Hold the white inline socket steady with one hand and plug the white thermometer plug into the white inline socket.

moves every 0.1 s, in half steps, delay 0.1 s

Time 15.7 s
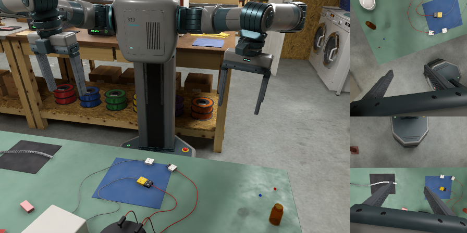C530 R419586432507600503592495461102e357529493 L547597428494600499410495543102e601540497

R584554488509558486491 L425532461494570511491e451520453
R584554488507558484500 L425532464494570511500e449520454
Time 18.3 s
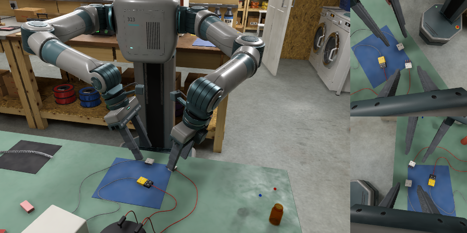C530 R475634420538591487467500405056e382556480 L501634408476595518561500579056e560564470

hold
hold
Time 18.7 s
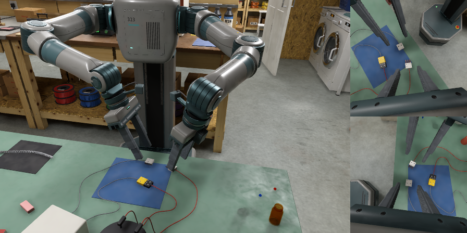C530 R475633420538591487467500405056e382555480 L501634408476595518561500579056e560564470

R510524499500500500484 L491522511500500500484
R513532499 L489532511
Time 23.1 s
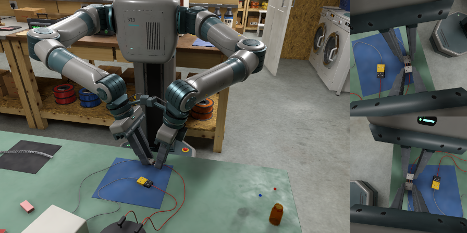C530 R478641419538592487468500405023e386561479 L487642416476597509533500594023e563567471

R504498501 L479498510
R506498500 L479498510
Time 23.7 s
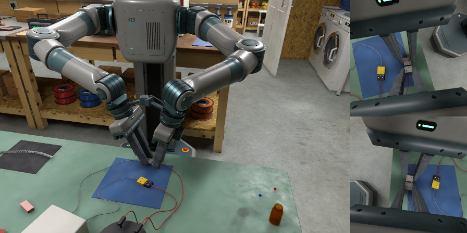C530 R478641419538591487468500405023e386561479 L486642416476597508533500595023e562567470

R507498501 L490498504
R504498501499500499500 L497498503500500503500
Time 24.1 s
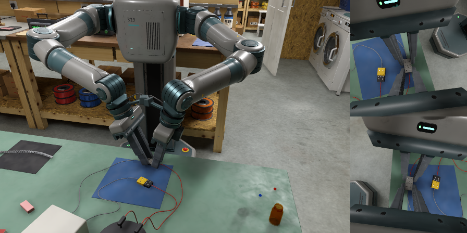C530 R478641419538591487467500405023e386561479 L485642416475597509533499594023e561567470

L504498501
hold
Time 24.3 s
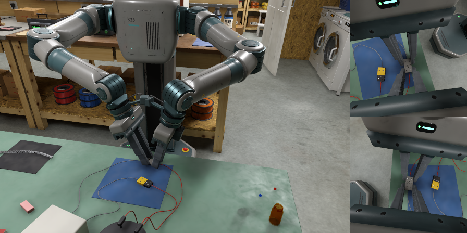C530 R478641419539591487467500405023e386561479 L485642416475596509533500594023e562567471

L500498500
L499498501
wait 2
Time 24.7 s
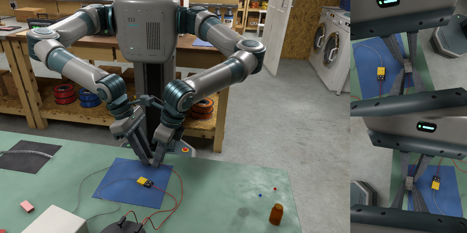C530 R478641419539591487467500405023e386561479 L485642416475596509533500594023e562568471

R497498503500500500516 L499498501499500499516
hold
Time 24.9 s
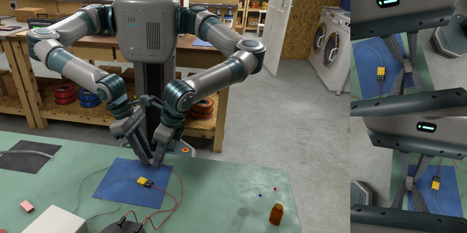C530 R478641419539591487467500405024e386561479 L485642416475596509533500594023e562567471

R500498503
hold
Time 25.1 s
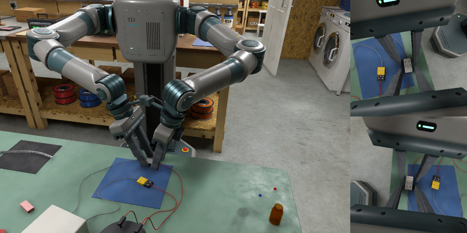C530 R478642419539591487467500405039e386561479 L485642416476597509533500594039e562567471

R499492504500500500503 L500490503500500500503
R493482504e500486500 L503480503e499486499
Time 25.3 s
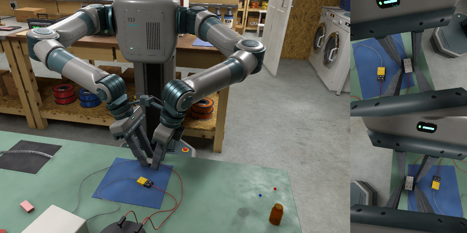C530 R478642419539591487467500405042e386561479 L485642416476597509533500594042e562567471

R484460507500500500509e487470501 L507458499500500500509
R476432510e479458504 L513430496
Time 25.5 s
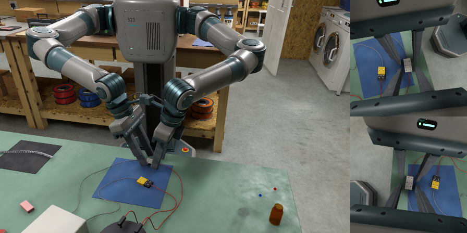C530 R477640419539591487467500405051e385560479 L486640416476597509533500594051e562567471

R469408514500500500509 L518406496500500500509
R465390515 L520388494
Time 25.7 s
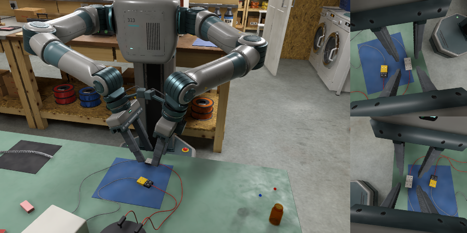C530 R475634420538591487467500405060e383556479 L487634416476597508533500594060e563563471

R469396514 L517394497
R474416511 L513414499
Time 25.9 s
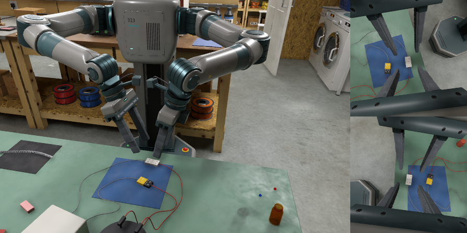C530 R472625421538591486467500406060e380551481 L489624415475597508533500594060e565559471

R486446508 L507444501e497472500
R491472503 L503472500e492480497
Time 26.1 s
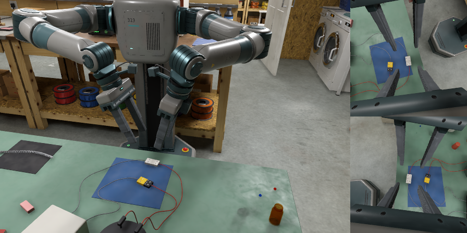C530 R470617422539591486467500405060e377546482 L490617415475597508533500594060e565555471

L500488500e492492497
hold
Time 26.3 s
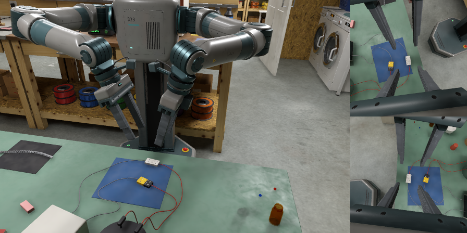C530 R470615422539591487467500405060e376544482 L490615415475597508533500594060e565553471

hold
hold
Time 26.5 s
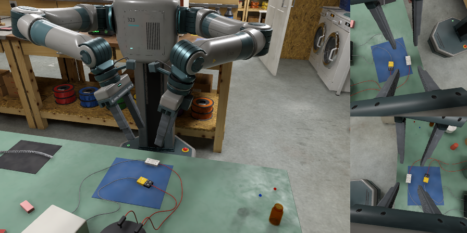C530 R470615422538591487467500405060e376544482 L490615414475597509533500594060e565553471

R499498504
hold
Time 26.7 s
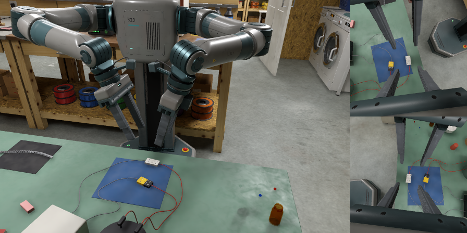C530 R470615422538591487467500405060e376544482 L490615415475597509533500594060e565553471

hold
hold
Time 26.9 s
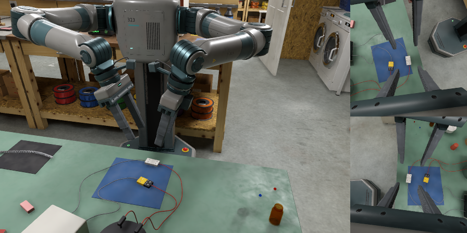C530 R470615422538591487467500405060e376544482 L490615415475597509533500594060e565553471

hold
hold
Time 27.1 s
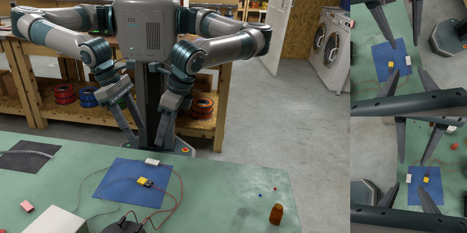C530 R470615422538591487467500405060e376544482 L490615415475597509533500594060e565553471

done
